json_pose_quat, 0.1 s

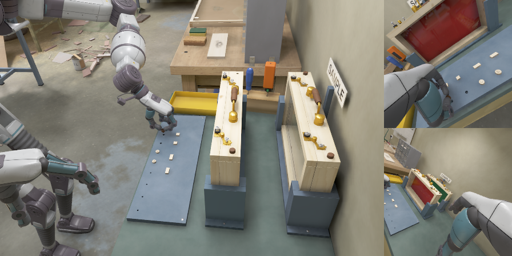R 620 -516 347, 25 15 -96, 84 46 29, 119, tips 21 -14 152, 30 130 154, 6 130 155. L 642 101 25, 0 0 -100, -100 -1 0, 0, tips 24 -43 134, 27 -72 136, 9 -55 79. Base. Camera 954 -828 783, -16 77 -62, 99 15 -6
{"right": {"position": [0.620, -0.516, 0.347], "rotation": [0.071, 0.502, 0.852, 0.131], "gripper": 0.119, "thumb": [0.021, -0.014, 0.152], "index": [0.030, 0.130, 0.154], "middle": [0.006, 0.130, 0.155]}, "left": {"position": [0.642, 0.101, 0.025], "rotation": [0.001, -0.709, 0.705, 0.001], "gripper": 0.000, "thumb": [0.024, -0.043, 0.134], "index": [0.027, -0.072, 0.136], "middle": [0.009, -0.055, 0.079]}, "base": [0.000, 0.000, 0.000]}

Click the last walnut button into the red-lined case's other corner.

{"left": {"position": [0.642, 0.101, 0.061], "rotation": [0.001, -0.709, 0.706, 0.001], "thumb": [0.025, -0.049, 0.131], "index": [0.028, -0.066, 0.133], "middle": [0.009, -0.056, 0.079]}}
